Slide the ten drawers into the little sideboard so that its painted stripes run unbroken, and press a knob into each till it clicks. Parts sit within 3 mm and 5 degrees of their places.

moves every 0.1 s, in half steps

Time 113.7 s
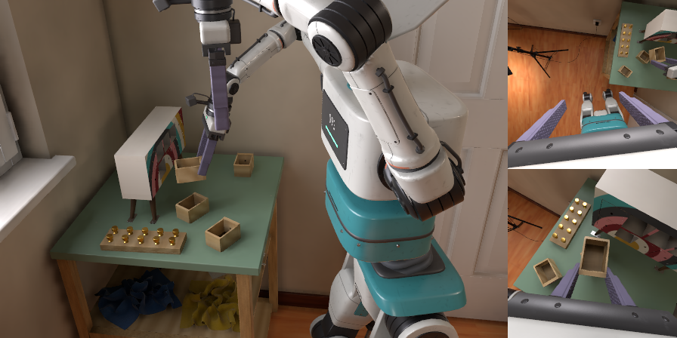C530 R449679562466594493479500598057e527585607 L476593461500600500489500599128e525541405

R452464560500554500500
R457480543500534500500
R468490524500518500500
R481496509
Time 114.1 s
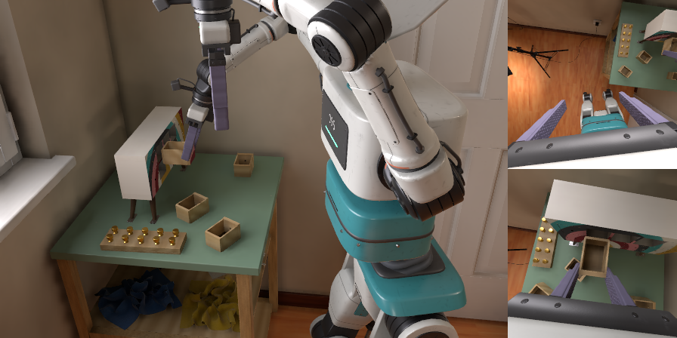C530 R439672574467594505516500599057e523580603 L476593461500600500489500599128e525541405

R490500501
hold
hold
hold
R498498502502500502500
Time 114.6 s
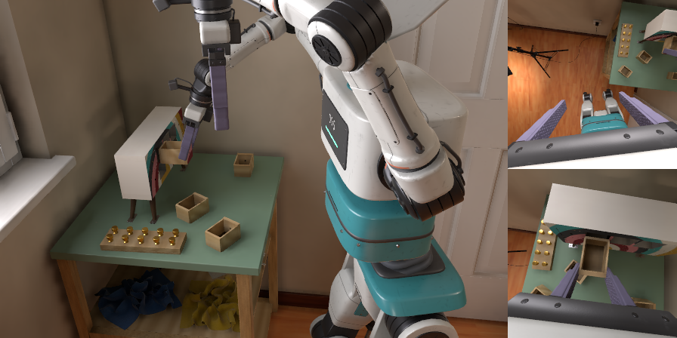C530 R438672574467594505516500599057e522579603 L476593461500600500489500599128e525541405

R492498503
R484500503
R476500504
R468500506
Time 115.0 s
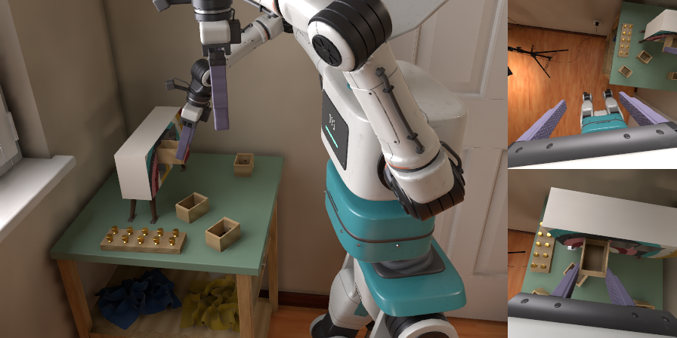C530 R435672575466594506516499599057e519578601 L476593461500600500489500599128e525541405

R458500505
R454500507
R455500509
R462498507500498502500
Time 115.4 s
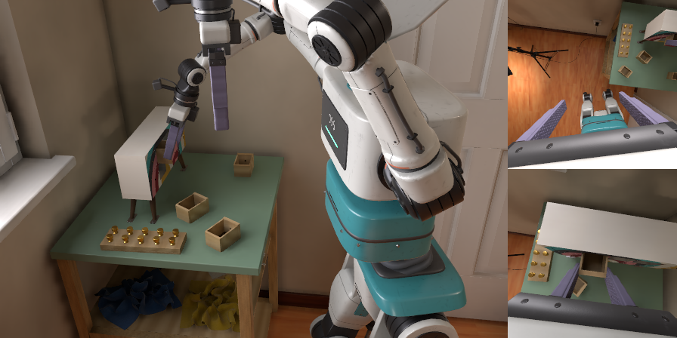C530 R425672576467594506516499599057e512578597 L476593461500600500489500599128e525541405

R474498504500498502513
hold
R498500500
hold
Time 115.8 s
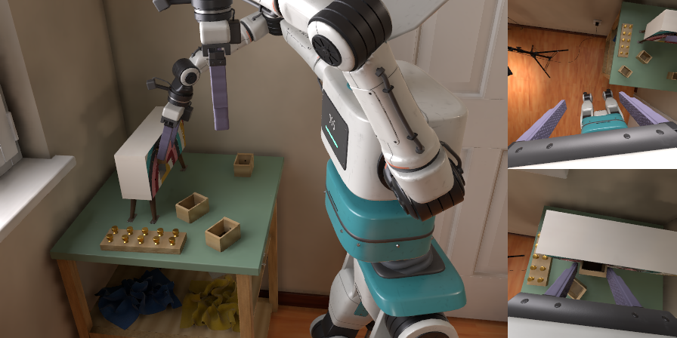C530 R422672576466594506515499599070e510578596 L476593461500600500489500599128e525541405

R506500500
R532500498
R556500498
R546498519
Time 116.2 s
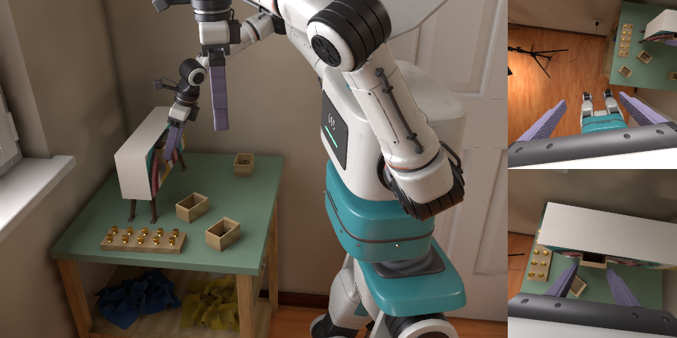C530 R428672576465594506515499599070e515578599 L476593461500600500489500599128e525541405

R521498543
R493500539500502498500
R471500518
R460500505
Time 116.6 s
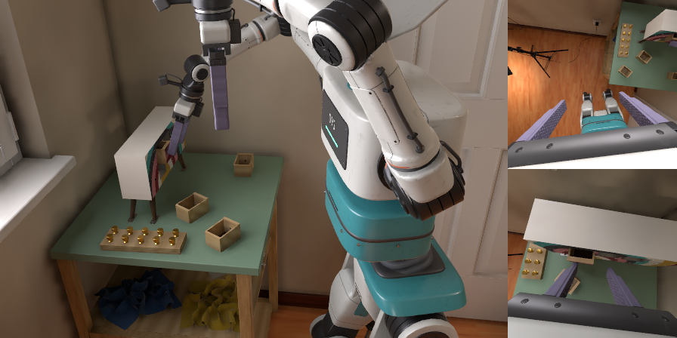C530 R428672583466594506516500599070e517581601 L476592461500600500489500599128e525541405

R462500505
R474498506
R486498503
R494500500
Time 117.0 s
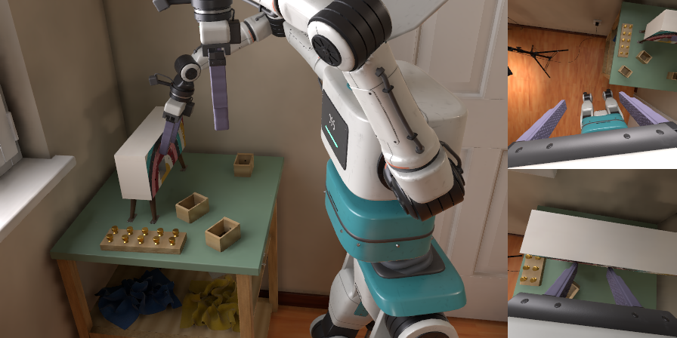C530 R422672584466594506516499599070e512580598 L476593461500600500489500599128e525541405

hold
hold
hold
R510502503500494500504
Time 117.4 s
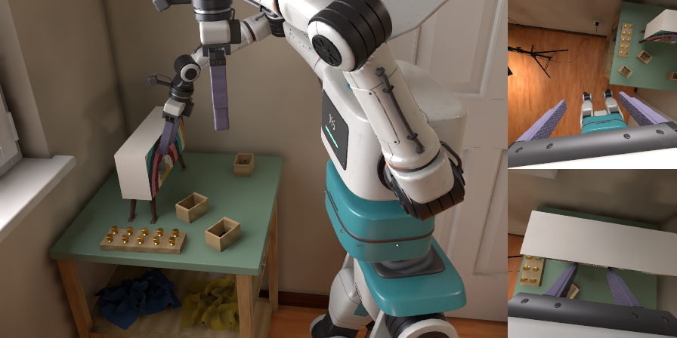C530 R422672584466594506516499599070e512580598 L476593461500600500489500599128e525541405

R525508510500488498500
R548518525500474494500
R565526539499458490500
R578536552501442486500
